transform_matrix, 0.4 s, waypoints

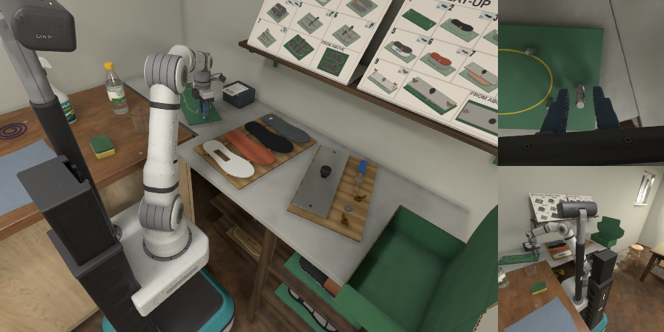R 491 308 46, 1 -1 -100, -27 -96 0, 28. Base. Camera -182 -516 711, 57 46 -68, 68 -73 8
matrix: 0.964 -0.266 0.008 0.491 -0.266 -0.964 -0.007 0.308 0.010 0.004 -1.000 0.046; gripper: 0.028
base: 0.000 0.000 0.000

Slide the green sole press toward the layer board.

matrix: 0.963 -0.270 0.009 0.491 -0.270 -0.963 -0.006 0.308 0.010 0.003 -1.000 0.039
